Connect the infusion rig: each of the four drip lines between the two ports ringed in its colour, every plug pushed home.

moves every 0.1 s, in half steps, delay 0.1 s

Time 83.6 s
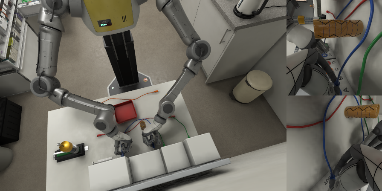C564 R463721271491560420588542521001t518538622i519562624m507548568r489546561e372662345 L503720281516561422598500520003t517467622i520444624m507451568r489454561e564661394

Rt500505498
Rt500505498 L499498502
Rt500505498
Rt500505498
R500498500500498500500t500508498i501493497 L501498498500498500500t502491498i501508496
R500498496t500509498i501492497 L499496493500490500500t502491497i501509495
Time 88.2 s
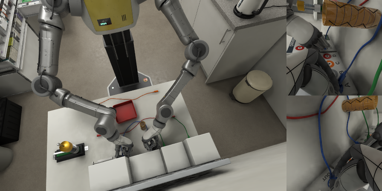C564 R464720266489563423588542522000t518538622i520560623m507548568r489547560e377659342 L505720275523567429595500531000t518460620i521451620m507451567r489454560e560655386

Rt504534482 Lt504469484
Rt504534482 Lt504468483i506524479
Rt504534482 Lt504468483
R500500500t504534482 Lt504468483
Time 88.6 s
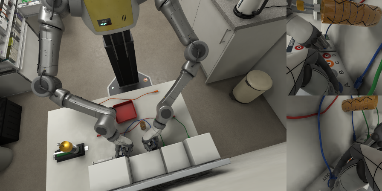C564 R464721266489563423588542522000t518538621i520560622m507548568r489547560e377659342 L505720275523567429595500531000t518459621i521451621m507451567r489454560e560656386

Rt504534482 Li506523478
Rt505534482 Lt506470482
Rt505534482 Li506522478
Rt505534481 Lt506471482
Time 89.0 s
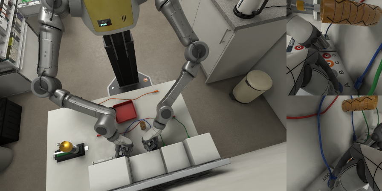C564 R464720266489563423588542522000t518538622i520560623m507548568r489547560e376659342 L505720275523567429595500531000t518459621i521450621m507451567r489454560e560656386

Rt505534481 Lt506473484i506520480r500499500
Rt504533483i506472479 L501500503500500500500t505477487i506517483m500499498r500499499
Rt503528486i505476483 L499504511491500500500t503484491i504510489m499500501r500500501
Rt502523490i504480488 L496508521481502497500t500500498i501493499m499500505r500501504
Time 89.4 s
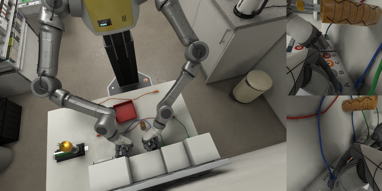C564 R464720266489563423588542522000t518538622i520560623m507548568r489547560e376659342 L505720275523566429595500531000t518458620i521449620m507451567r489453560e560656387

Rt502518493i503484491 L498518526482498500500t497513502i498479504m499502513r500502508
Rt501516494i502487493 L501524523490492502500t497516504i498478506
Rt501515495i502488494 L507526517495490504500t498512503i498485504m500501508r500501506
Rt501513496i502490495 L510524512498490504500t499503501i499496501r500501505
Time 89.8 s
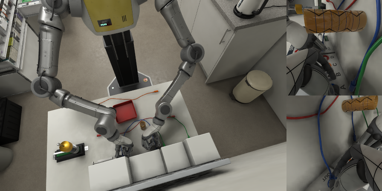C564 R464720266489563423588542522000t518538622i519560623m507548568r489547560e376659342 L504724279525559424594503533014t516471622i519428623m506453579r489455567e557671398

Rt501512496 L516522513498496504500t500499500i499501500
Rt501512496i502491496 L518518514t500498500i499502500
R500500500t501511496 L517516511498504499500t500498500i500502500
R499500502t501511496i501492496 L510518507500506500500t500498500i500502500
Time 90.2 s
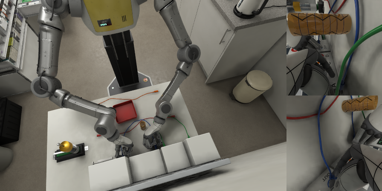C564 R465720266489563423588542522000t518538622i519560623m507548568r489547560e376659342 L507728281526559424593505536015t516471622i518427624m507453581r489456571e557675401

Rt501511496 L505518503500504500500t500498500i500502500
Rt501511496 L501514503t501497500
R499500502t501511496
Rt500509497i501494497 Lt501496500i500501500
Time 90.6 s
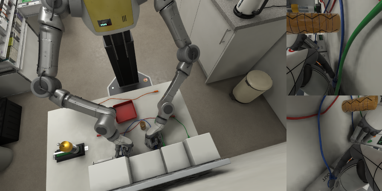C564 R464720267489563423588542522000t518538622i519560623m507548568r489547560e376659342 L509731281524559423594505533012t516469622i518429624m507453581r489456571e556676402

Rt500506498i500496498 L501508503
Rt501507498i501495498 Lt501495500i500502500
Rt500508497i501494497 Lt501497500
Rt500507498 Lt501495500i500505500
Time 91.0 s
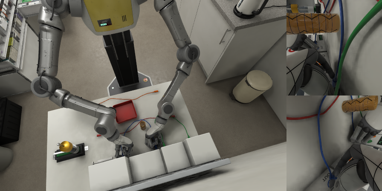C564 R464721267489563423588542522001t518538622i519561623m507548568r489547560e376659342 L509731281524559423594505533010t517468622i518430624m507453580r489456571e556676402

Rt500508497 Lt501495500i500505500
Rt500509497i501493497 Li501505500
Rt501510496i502492496 Lt501495500i501505500
Rt501510497 Li501505500
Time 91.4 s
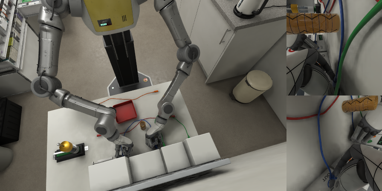C564 R464721267489563423588542522001t518538622i519561623m507548568r489547560e376659342 L509731281524559423594505533007t517468623i519435624m507453580r489456571e556676402

Rt501510497 Lt501494500i501506500
Rt501510497 L499508502t501494500i501506500
Rt501510497 Lt501494499i501506499
Rt501510496 Li501506497m500500499
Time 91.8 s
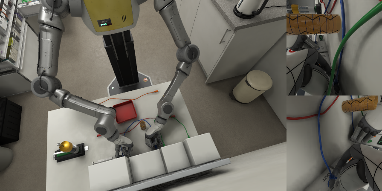C564 R464720267489563423588542522000t518538622i520561623m507548568r489547560e376659342 L508731281524559423594505533001t517463623i519439625m507453580r489456571e556677402

Rt501510496 Lt501490497i502510495m500500497r500500497
Rt501510496 Lt502486495i503514493m500500496
Rt501510497 Lt501486495r500500497
Rt501510497 Lt501488495i502514493m500500497r500500497
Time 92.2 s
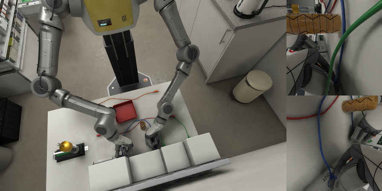C564 R464720267489563423588542522000t518538622i520561623m507548568r489547560e376659342 L508730281524559422594506533000t518461622i521439624m507453577r489456568e556677402

Lt501488495m500500497r500500497
L502502505t501488495m500500497r500500497
L501490503t501488495m500500497r500499497
L496480500500498500500t501488495m500500497r500499497
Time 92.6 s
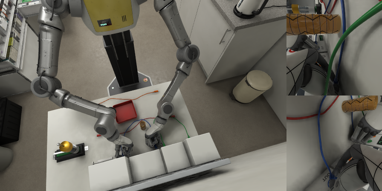C564 R464720267489563423588542522000t518538622i520561623m507548568r489547560e376659342 L508731281524559423594505533000t518462622i519439624m507453573r489456565e556677402

L487472495500496500500t501491497i502510495m500500497r500499497
L483472498501498498500t500494498i501507497m500500497r500499497
L485470499502502496500m500499498r500499498
L491466500504508493500r500499499
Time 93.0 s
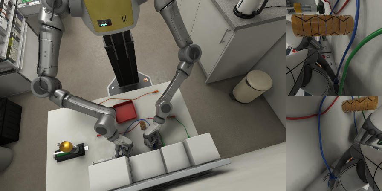C564 R464720267489563423588542522000t518538622i520561623m507548568r489547560e376659342 L506725281525559423594504534000t517463622i519440624m507453569r489454561e558672399

L495466502506514492500m500499499
L498476504506510497500t501492498
Lt501491498i502509496
Lt501493498i502508497
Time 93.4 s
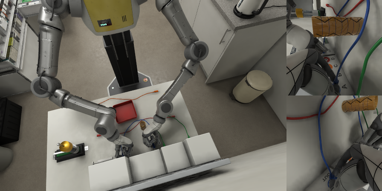C564 R464721267489563423588542522000t518538622i520561623m507548568r489547560e376659343 L505721281523561424596500528001t517463622i519440624m507452568r489454561e563664395

Lt501493498i501507497
L500498500t501492497i501508496
L499498497498504499500t501487495i502513493m500500501r500500501
L500498496498506499500t502482493i504518490
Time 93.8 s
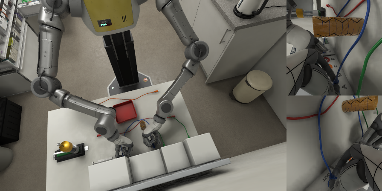C564 R464720267489563423588542522000t518538622i520561623m507548568r489547560e376659342 L505721281522561424596500528001t517463623i519439625m507452568r489454561e563663395

L501498494498504499500t502482493
L502498492t502482493m500500499r500500499
L501498494t502482493
L502498496t502482493
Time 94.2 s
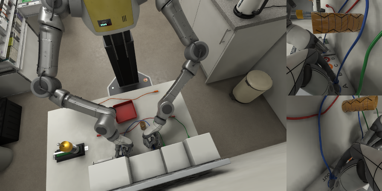C564 R464720267489563423588542522000t518538622i520561623m507548568r489547560e376659342 L505720279521560423597500526000t518462622i519440624m507452568r489454561e563663394

L502498496t502478491i504520488
Lt503475489i505523485
L502500496t503472487i506526482
L502500496t504469484i506528479
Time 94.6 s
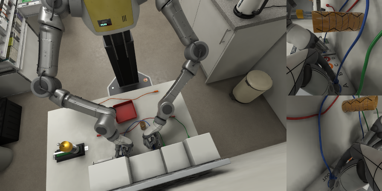C564 R464720267489563423588542522000t518538622i520561623m507548568r489547560e376659342 L505720278521560423597500526000t518462622i519440624m507452568r489454560e562662393

L501500494t504466482i507531476m500499500
Lt505464480i508532474
L503500495t505464481
Lt505465481
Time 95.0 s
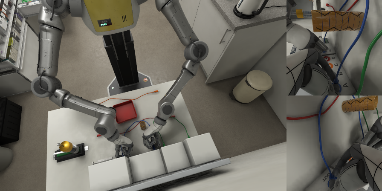C564 R464720267489563423588542522000t518538622i520561623m507548568r489547560e376659342 L505720278521560423597500526000t518462622i519440624m507451568r489454560e562662393

Lt505465481i508532475
Lt505465481
Lt505465481
L502500492t505465481
L503500490500498500500t505465481
L504500488t505465481
L505500487500498500500t505465481
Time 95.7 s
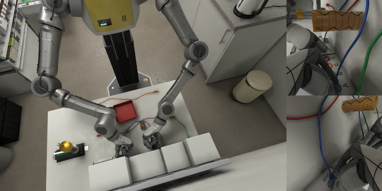C564 R464720267489563423588542522000t518538622i520561623m507548568r489547560e376659342 L505720278521560423597500526000t518462622i519440624m507451568r489454560e562662393

L505500487t505465481
L505500487t505465481
Lt505465481
Lt505465481
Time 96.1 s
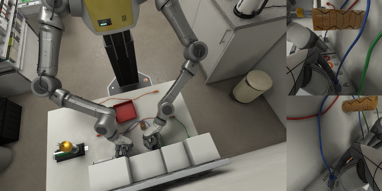C564 R464720267489563423588542522000t518538622i520561623m507548568r489547560e376659342 L505720278521560423596500527000t518462622i519440624m507451568r489454560e561662393

Lt505465481
Lt505465481
Lt505465481
L504502488498498499500t505465481
L504502488496496498500t505465481
L505502487t505465481
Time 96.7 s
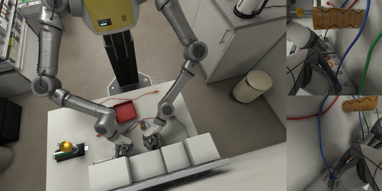C564 R464720267489563423588542522000t518538622i520561623m507548568r489547560e376659342 L505720277522560423596500527000t518462622i519440624m507451568r489454560e561663393

L507502483t505465481
L507502481t505465481
L507502479t505465481
Lt505465482
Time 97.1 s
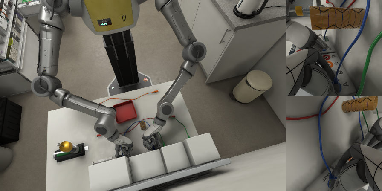C564 R464720267489563423588542522000t518538622i520561623m507548568r489547560e376659342 L505720277523559423596500528000t518462621i519440623m507451568r489454560e560664393

Lt505465482
Lt505465482
Lt505465482
L507502481t504466483i507531477
L505500491t503471487i506527482m500500499r500499499
L501498503t503476491i505523487
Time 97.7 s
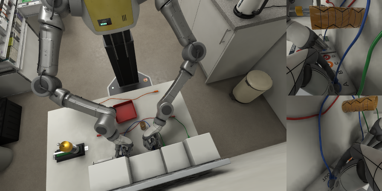C564 R464720267489563423588542522000t518538622i520561623m507548568r489547560e377659342 L505720277523559423596500528001t518462621i519440623m507451568r489454560e560664393

L500498504t502481493i503518490
L498498504t502483494i503516491
R499500502 Lt502484494i503514492
Lt502485495i502513493r500500501
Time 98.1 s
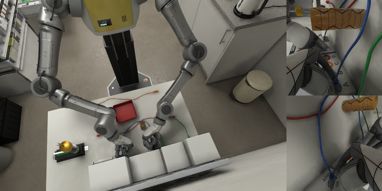C564 R464721267489563423588542522000t518538622i520561623m507548568r489547560e376659342 L505720277523559423596500529001t518463622i520441624m507451567r489453559e561664394

Rt502508497i501494497 Lt501489496i501510495
R500500500t501503499i500498499 Lt501496499i500504498r500501500
Rt500499500i500501500 Lt500501500i498500500r500500499
R500500500 L500500500i499500500
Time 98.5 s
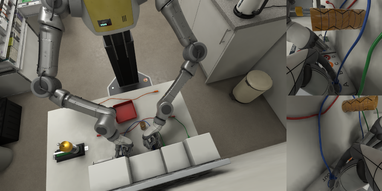C564 R465721267489563423588542522001t517537622i520561623m507548568r489547560e376659342 L505720278523559423596500528002t517463622i521440624m507451567r489453560e561664394

Ri500501500 Lt500501500i499500500
Rt500499500i500501500 Li500499500
Rt500498500i500503500 Lt500502500i500497500
Rt499496500i499504500 Lt499504500i499493499m500501503r500501503
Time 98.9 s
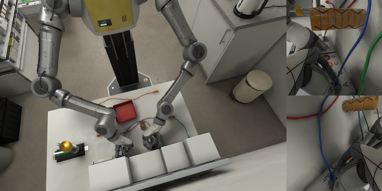C564 R465721266489563423588542522004t517535622i520563623m507548568r489547560e376659342 L505721277523559423596500528004t517465622i520438624m507451567r489453559e561664394

Rt499496500 Lt499504500m500502507r500503506
Rt500498500i500503500m500499503r500499502 Lt500502500m500501509r500503508
Rt500501500i499502500m500499506r500498506 Lt500499500i499499500m500501508r500502507
Rt500501500i499502500m500500506r500497507 L499498502t500498500m500500506r500501505
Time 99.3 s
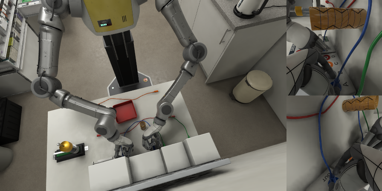C564 R465721266489563423588542522009t517532622i519567623m507547571r489546563e376659342 L505720277523559423596500528010t517468622i519432623m507453576r489456567e561664394

Rm500500507r500498507 Lr500500503
R498492512m500500506r500499505 L497492505r500500502
R498486526m500500502 L496484512
R495474540m500500502r500500502 L493472517m500500501r500500501
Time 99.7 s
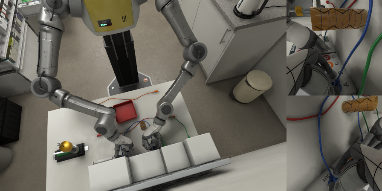C564 R465720268490563423588542522009t517533622i518569623m507547578r489544570e376659343 L505720278523559423596500529008t517467622i518432624m507453579r489457571e561664394

R492466545m500500502 L493464519
R488462541 L493462517
R484466530 L495466513
R490478515 L498478508
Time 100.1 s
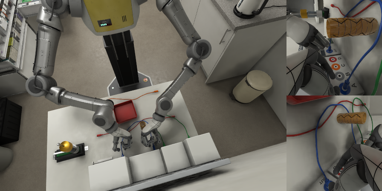C564 R463714276490563423588542522009t517533622i518569623m507547579r489544571e370659344 L504713281523559422596500528008t517467622i518432624m507453580r489457571e565660394

R495490504
hold
hold
L502504501499500497500
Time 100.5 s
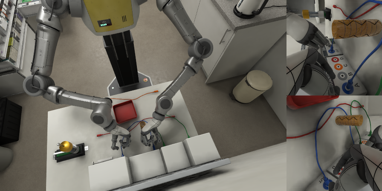C564 R462712276489563423588542522009t517533622i518569623m507547580r489544571e368657344 L504712281523559423596500529008t517467622i518432624m507453580r489457571e567658394

L503510499501502494500
L501516498504502493500
L502518496505500494500
L502522496505500494500
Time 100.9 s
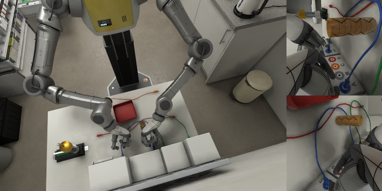C564 R462712277489563423588542522009t517533622i518569623m507547580r489544571e368657344 L504714281525559423596496528008t517467622i518432624m507453580r489457571e566658393

L502522496505500491500
L502520496505502491500
L504520497504502493500
L504516497504500493500
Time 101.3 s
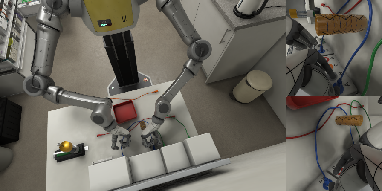C564 R462712277489563423588542522009t517533622i518569623m507547580r489544571e368657344 L505719279528560425596490527008t517467622i518432624m507453580r489457571e564656390

L503514499503500495500
L502506501502500496500
hold
L499498502
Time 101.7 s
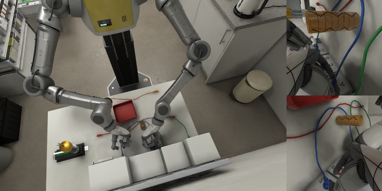C564 R462712277489563423588542522009t517533622i518569623m507547580r489544571e368657344 L506722279529560426595486527008t517467622i518432624m507453580r489457571e562655388

L499498502
Lt500498500i500501500
L499498502502502501500t501495500i500505500
L499498502504502502500t501495500
Lt501495500i501505500
Lt500499500i501505500
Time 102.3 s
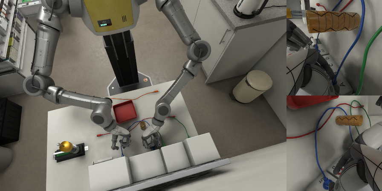C564 R462712277489563423588542522009t517533622i518569623m507547580r489544571e368657344 L506722279529561426596486526003t517463623i518435624m507453580r489457571e562654387

L499498502500502500500t500499500i500501500
Lt501486494i502512493m500500498r500500498
L500496500506500501500t503473487i505523485m500500496r500500497
L500494500510498503500t505465480i507530477r500500497
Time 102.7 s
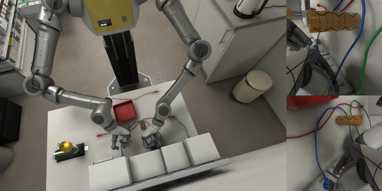C564 R462712277489563423588542522009t517533622i518569623m507547580r489544571e368657344 L506722279528562427596486525000t518461622i519438623m507453579r489456570e562652386

L498492499512498504500t504466481i507529478m500500497r500500497
L496492498512498504500t504466481m500500497r500500497
L496492498508500502500t504467481i507529479m500500497r500500497
Lt504467481m500500497r500499497
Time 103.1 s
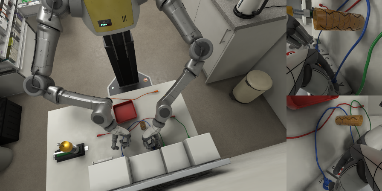C564 R462712277489563423588542522009t517533622i518569623m507547580r489544571e368657344 L506722279527568432596486525000t518460622i519439622m507453575r489456567e562647383

Lt504467481m500500497r500499497
Lt504467481m500500497r500499497
Lt504467481m500500497r500499497
Lt504467481m500499497
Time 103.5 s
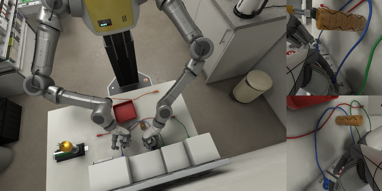C564 R462712277489563423588542522009t517533622i518569623m507547580r489544571e368657344 L506722279527569433596486525000t518460622i519439622m507453571r489455563e562645382

L498496499500500500500t504467481r500499499
L497494496504500500500t504467481m500499498r500499499
L499494493508502502500t504467481
L502492488t504467481
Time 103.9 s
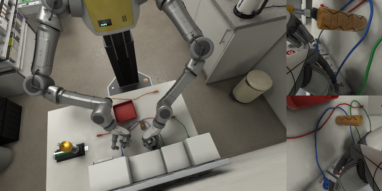C564 R462712277489563423588542522009t517533622i518569623m507547580r489544571e368657344 L506722278527571435596486525000t518460621i519439622m507452568r489454560e562644381

L503494481t504467482
L505494478500500500500t504467482
L506494476t504467482
L506494476t504467482
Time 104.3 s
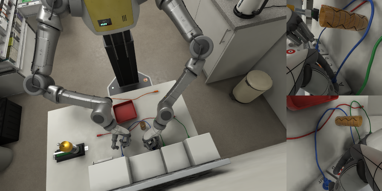C564 R462711277489563423588542522009t517533622i518569623m507547580r489544571e368657344 L506722278526573436596487523000t518460621i519439622m507452567r489454560e561641379

Lt504467482
Lt504467483
Lt504467483
Lt504467483i506528481
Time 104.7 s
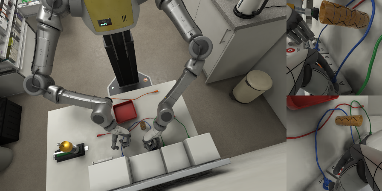C564 R462712277489563423588542522009t517533622i518569623m507547580r489544571e368657344 L506722277526572436596487524000t518460621i519439621m507452567r489454560e560641378

L502494492t503472487i505524485
L499498502t502477491i504520490
L497498505t502481493i503515493r500499500
Lt501484494i502513494
L499500502t501486495i502512494
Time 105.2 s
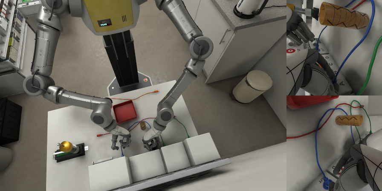C564 R462712276489563423588542522009t517533622i518569623m507547580r489544571e368657344 L506722277526572436596487524000t518461621i519439622m507452567r489453560e561641379

Lt501487496i502511495
Lt501489497i502510496
Lt501495498i501505498
L501500498t500500499i500501500
